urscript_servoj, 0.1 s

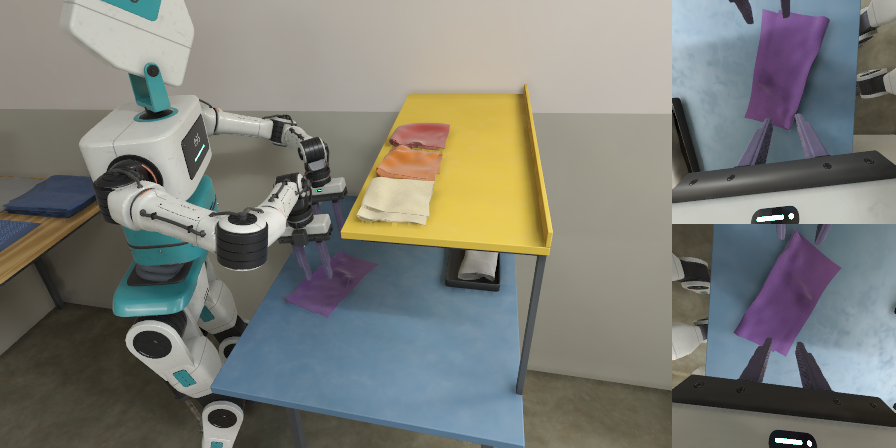R joints 85 36 -99 117 73 -79 7, 408 -111 96, 15 2 -99, 96 -23 14, 44. L joints 65 28 -74 105 65 -91 -31, 448 62 97, 13 -12 -99, -96 23 -15, 44. Torso joints 381. Base. Camera 497 -1097 841, -3 85 -52, 100 -2 -9
servoj([1.4911, 0.6247, -1.7348, 2.0472, 1.2684, -1.3791, 0.1270]) # right
rq_move(166) # right
servoj([1.1326, 0.4893, -1.2883, 1.8383, 1.1279, -1.5802, -0.5488]) # left
rq_move(168) # left
set_torso([0.381])
set_base([0.000, 0.000, 0.0000])

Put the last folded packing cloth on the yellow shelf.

servoj([1.4934, 0.6448, -1.7211, 1.9752, 1.3391, -1.3420, -0.0924]) # right
servoj([1.1332, 0.4474, -1.2779, 1.7990, 1.1435, -1.6200, -0.4415]) # left
rq_move(162) # left
set_base([0.000, 0.000, -0.0002])
